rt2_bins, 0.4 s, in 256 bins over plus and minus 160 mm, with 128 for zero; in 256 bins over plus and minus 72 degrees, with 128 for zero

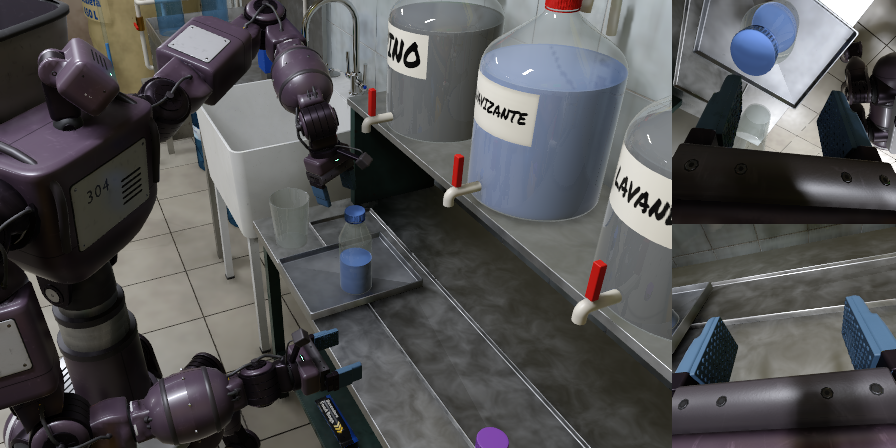R 560 92 842, 68 73 0, 73 -68 1, 94. L 430 388 1024, 18 9 -98, -41 -90 -15, 68. Camera 900 -768 1750, -32 78 -55, 93 37 -1

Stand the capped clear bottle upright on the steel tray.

0 128 128 128 128 128 128 0 114 115 135 131 119 129 71
